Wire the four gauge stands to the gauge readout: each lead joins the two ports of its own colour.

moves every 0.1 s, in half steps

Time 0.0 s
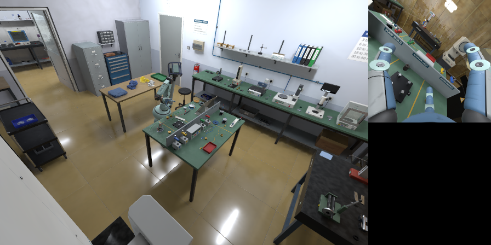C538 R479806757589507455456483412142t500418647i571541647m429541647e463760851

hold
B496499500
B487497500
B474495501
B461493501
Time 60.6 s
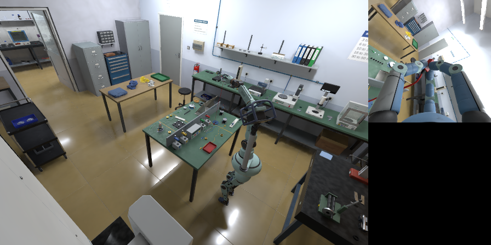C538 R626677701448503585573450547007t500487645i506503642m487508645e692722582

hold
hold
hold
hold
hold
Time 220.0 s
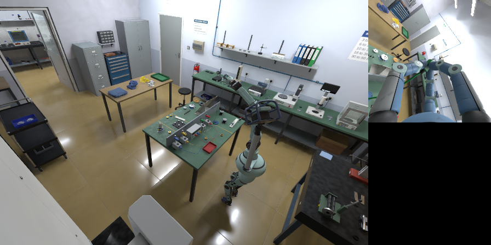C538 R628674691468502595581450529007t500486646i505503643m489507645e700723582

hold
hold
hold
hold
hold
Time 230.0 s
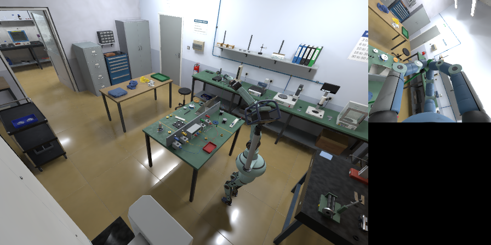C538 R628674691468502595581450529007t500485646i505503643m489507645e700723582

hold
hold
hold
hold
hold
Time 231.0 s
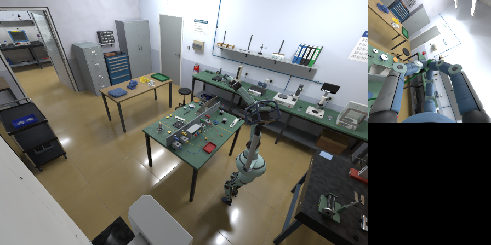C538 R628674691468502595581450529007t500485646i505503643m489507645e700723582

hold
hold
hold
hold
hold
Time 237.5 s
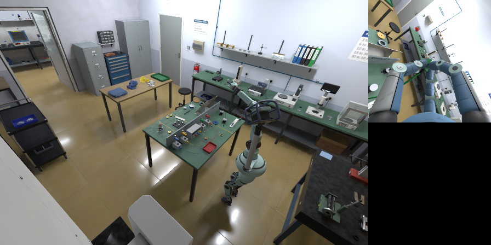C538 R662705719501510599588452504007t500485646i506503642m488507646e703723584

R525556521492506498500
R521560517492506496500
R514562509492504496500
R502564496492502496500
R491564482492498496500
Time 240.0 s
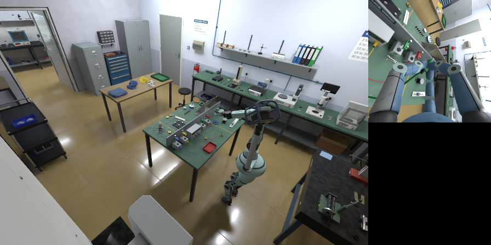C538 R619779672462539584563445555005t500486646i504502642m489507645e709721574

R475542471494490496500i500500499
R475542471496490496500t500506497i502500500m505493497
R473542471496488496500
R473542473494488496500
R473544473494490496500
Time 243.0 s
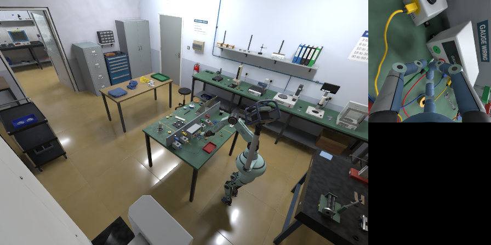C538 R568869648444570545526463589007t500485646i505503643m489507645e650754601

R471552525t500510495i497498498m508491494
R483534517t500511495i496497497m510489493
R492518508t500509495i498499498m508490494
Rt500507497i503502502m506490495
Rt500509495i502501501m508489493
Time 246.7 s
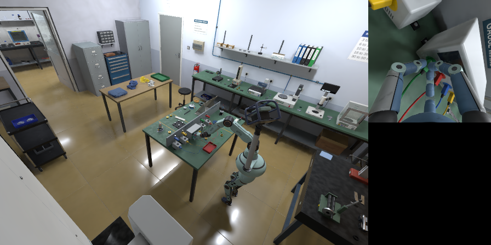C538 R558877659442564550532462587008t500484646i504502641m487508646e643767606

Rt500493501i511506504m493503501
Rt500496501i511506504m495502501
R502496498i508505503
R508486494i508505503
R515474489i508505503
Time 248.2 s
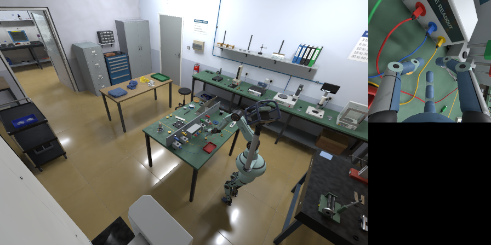C538 R601868670460571557550465579029t500478647i520511646m481511646e662747609

R598504543496522496500
R598504543496524496500
R600504543496524496500
R598504543496524498500
R598504543498524498500
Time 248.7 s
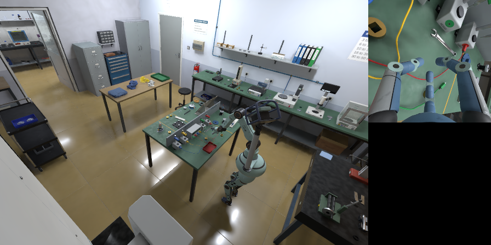C538 R628869682474575561565467568029t500478647i520511646m481511646e672744614

R600504543498526498500
R598506541498526500500
R594512541498526500500
R588524538498524498500
R576534532496520498500
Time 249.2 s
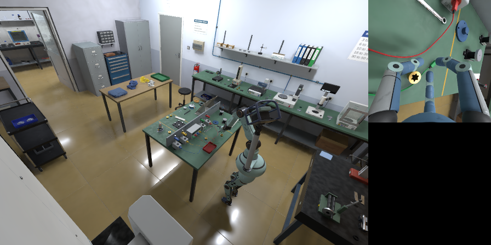C538 R655872693488576564579468552029t500478647i520511646m481511646e680745622

R551532524496514498500
R533528514498510498500
R514516507500506498500
hold
hold
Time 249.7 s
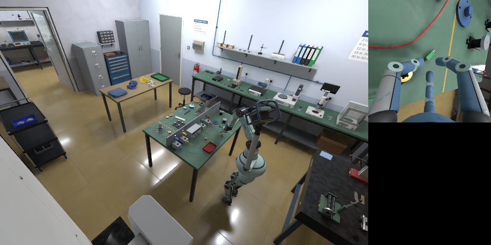C538 R663878697494578563583469547029t500478647i520511646m481511646e681749627

hold
R498508510
R497516522
R495524530
R495526530
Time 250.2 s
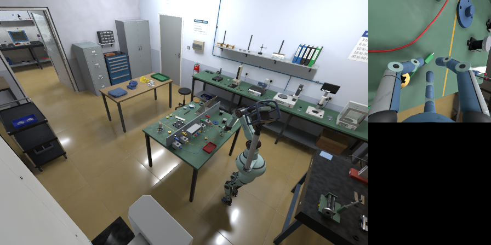C538 R663881701494578563583468546029t500478647i520511646m481511646e680752630

R497524524
R499520516
R498518510500502500500
R498516506
R500510502
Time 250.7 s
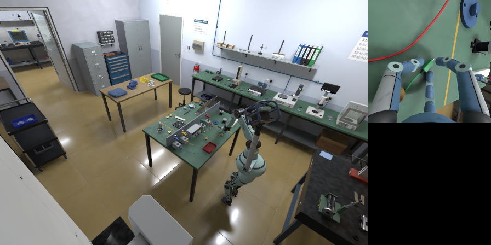C538 R662886705495578563583468546028t500479646i520511646m481511646e679757635

hold
R502504500t500498500
Rt500497501
Rt500498501
R502506500t500502500i496498499m504497499
Rt500504498i493496497m507496497
R502508500t500504499
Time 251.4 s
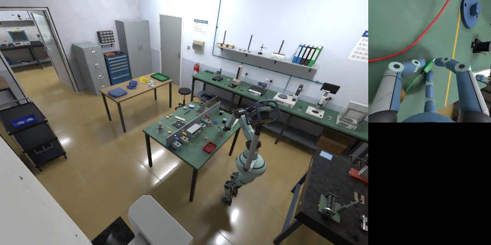C538 R662887705495578563583469546022t500482645i517510645m484510645e679758635

hold
R500504500
Rt500500501m502498500
hold
R502504500502500500500i499499500
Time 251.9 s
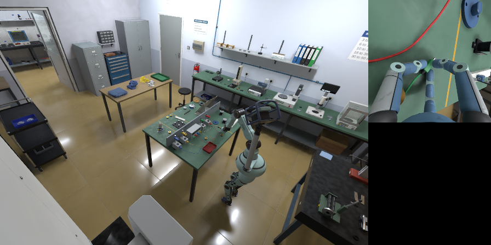C538 R662887705495578563583469546014t500485644i513507643m487508645e679758635

R502504500514500501500t500500501i498499500m503497498
R502504496526500501500t500501500
R502504496532500502500
R500502496532500502500t500501500m503497499
R500494496522500501500
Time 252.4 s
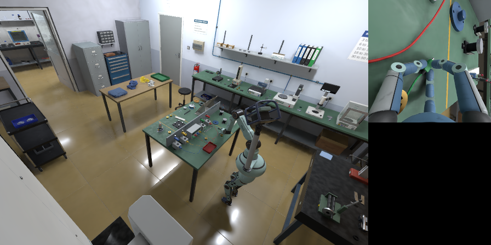C538 R662887705493562578584461538012t500485645i511506643m487508644e675764637

R500486500i499500500
R500474502i501501501m500499500
R500466502t500501500
R498468500
R500478500
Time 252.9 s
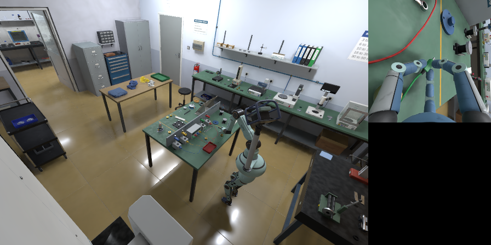C538 R662880705493559580584460537014t500484645i512507644m487508645e676759634

R500490502
hold
R500500500
hold
R500496500t500503499i499499500m502498499
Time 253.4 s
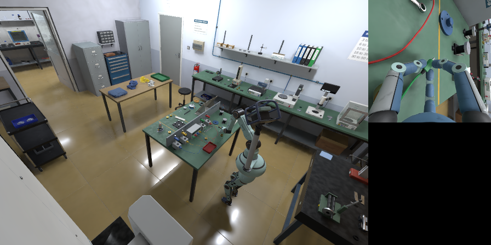C538 R662879705493559580584460537014t500484646i512507644m487508645e676758634

R500484500502500502500t500506497i496497498m505496497
R500468500504498502500i495497498m506495497
R500444498506498504500
R498424498508498506500
R494412490508494508500t500505498
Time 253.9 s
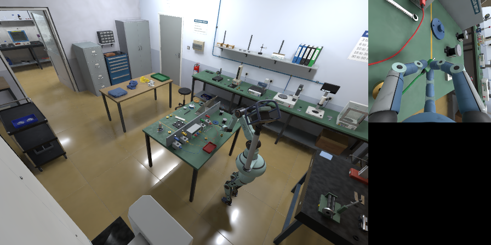C538 R662867705491555583585461536009t500486645i508504643m488508645e680750628

R485412485506488508500t500507498i497498499m508493496
R481428479504484506500t500508496i495497497m510492494
R477446475502482504500t500509496i495497497m511491494
R466458468498478502500t500510495i495498497m512490493
R458464458496472502500i497499499
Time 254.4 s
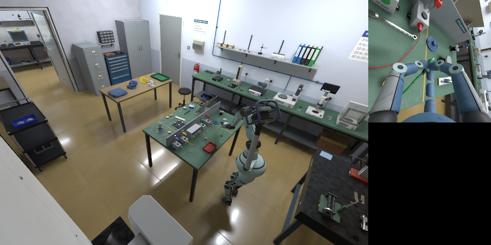C538 R655849699475552582580463547006t500487645i505503641m489508645e687737614

R454476454494468500500t500511495i497499499m513489492
R454488456492468496500t500512494i495498498m515488490
R452498460490468495500t500513493i493497496m516486488
R450508468492468492500t500514492i493496495m517485487
R443524487492470490500i493496496
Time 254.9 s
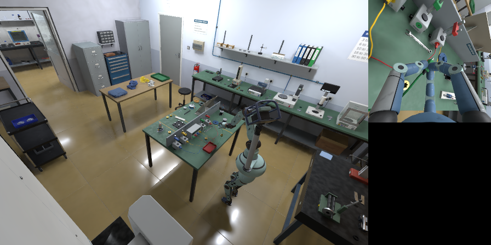C538 R642847687456559568561465571004t500488645i503503641m489508645e689733608

R438536505492472490500t500512493i498498499m515486489
R439548521494476492500t500513493i497498499m517485488
R441552531496482494500t500514492i496498498m518484487
R446556539498486496500
R450554545500490498500m517484486
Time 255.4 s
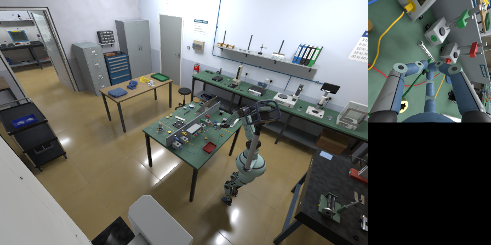C538 R626859692448565555543465583004t500488645i503503641m489508646e681743620

R452554546502492498500
R452556546502492498500
R456554546502492498500t499515492i497498499m517483486
R460550542502492500500
R468540534
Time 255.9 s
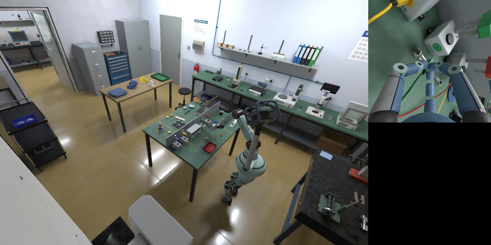C538 R613874705445566552536463586004t500488645i503502641m489508645e672759632

R477526523502498500500
R489512511502498500500t499513493i501501502m515484488
Rt499511494i505504504m512486490
Rt499511494i505503503
Rt499511494
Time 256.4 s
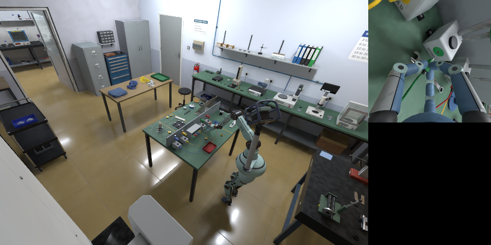C538 R610878707444565551535462586006t500488645i506504643m489508645e670764635

Ri494495495m512487491
R498500502t500506497i498498498m507491495
R492498504500502500500
R484496509500504498500t499508496i502502501m509488493
R481496511500504498500t499510494i500501500m511487491
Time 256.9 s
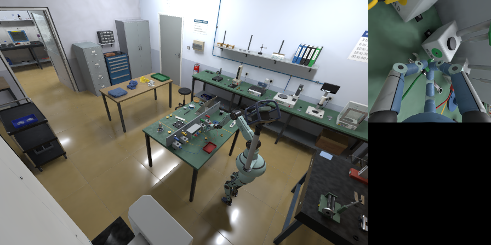C538 R608877709445565552536462585006t500487645i505503642m488508646e669764634

R483498513t500511494i495497497m512488491
R487500511498502500500t500507497i500499500m507491495
R489500511i502501501m508490494
R490500508500500500500t499509496i501501501m510488493
R490500508t500511494i495497497m512488491
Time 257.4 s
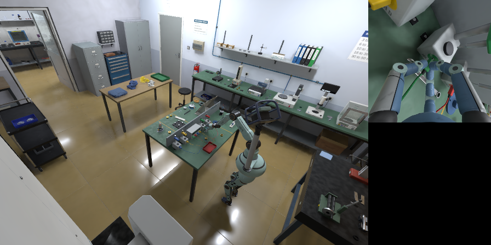C538 R605877711446566552537463585007t500487645i506504643m488508645e668766635

R492500506t500510495i496498497m510490493
Rt500511494i495497496m512489491
Rt499512494i497498498m514486490
Rt499514493i496497498m516485488
R494502504t499516491i494496496m518484486
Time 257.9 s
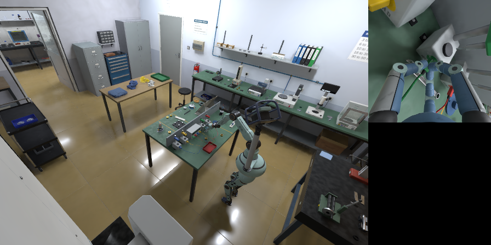C538 R604877712446566552537463585005t500487645i504503641m488507645e668767635

R490504506t499516491
R489506511t499516491i495497497
R491506510t499515491
hold
R496502504
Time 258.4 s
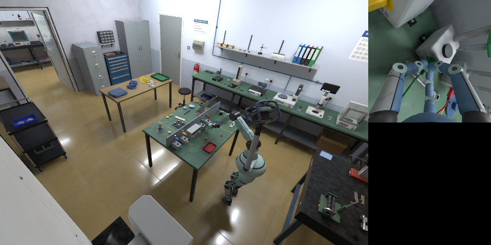C538 R603877712446566552537463585004t500487645i503502640m488507645e667768635

R498502500t499516491i496498498
R500500500
R502500498
hold
Rt499511494i503502502m513487490
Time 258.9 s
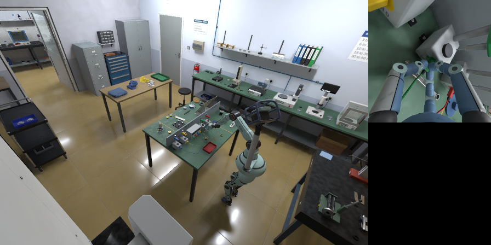C538 R604877712446566552537463585005t500487645i504503641m488507645e668767635

Rt499511494
Rt499511494
Rt499508496i501501501m511490493
Rt500503499i499499499m503496498
R498498500t500499500i499500499m499500500
Rt500497500i501501499m497501500
Rt500495500i504502500m496502500
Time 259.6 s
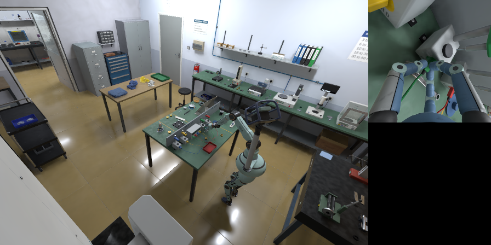C538 R604877712446566552537463585009t500486645i506504642m487509646e667767635

hold
R502502500
Rt500497500i506503502m498501500
R502498498t500497501i508504503m497500501
R506488494i508504504m497500501
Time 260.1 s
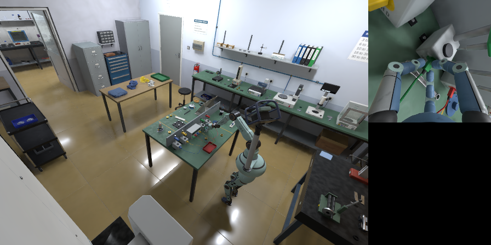C538 R604877712446566552537463585021t500480645i513508643m483511646e668767635

R513476489t500498501i506503503
R523462481t500498501
R529450475i502501501
R535442470500498500500
R540438468498496498500
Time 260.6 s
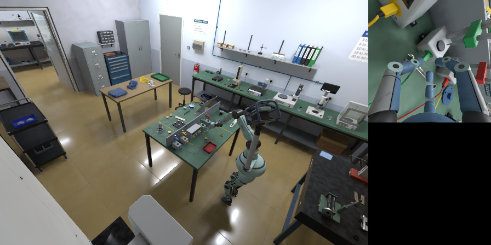C538 R610866707446566552537462585028t500478647i519511647m481511646e673756629

R544434464498494498500
R544434462498494500500
R542436462500494500500
R540440466500496498500
R531456474500496498500
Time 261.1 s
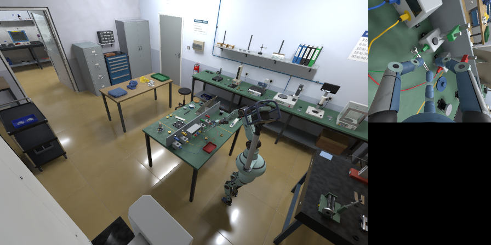C538 R622849697444566549532463587028t500478647i519511647m481511646e684740617

R519470485
R510486494
R502496498
hold
hold
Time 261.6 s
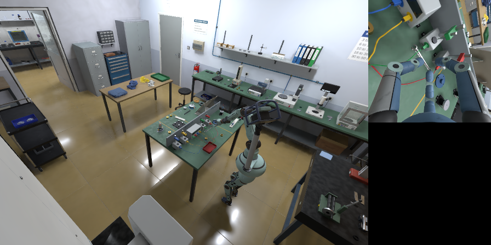C538 R625845694443567549531463587028t500478647i519511647m481511646e687737614

hold
hold
hold
hold
hold
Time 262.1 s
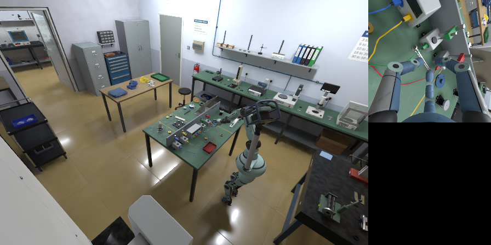C538 R625845694443567549531463587028t500478647i519511647m481511646e687737614

hold
hold
hold
hold
hold
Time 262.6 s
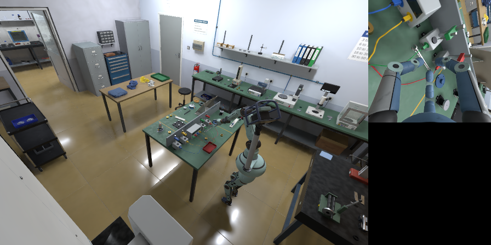C538 R625845694443567549531463587028t500478647i519511647m481511646e687737614

done
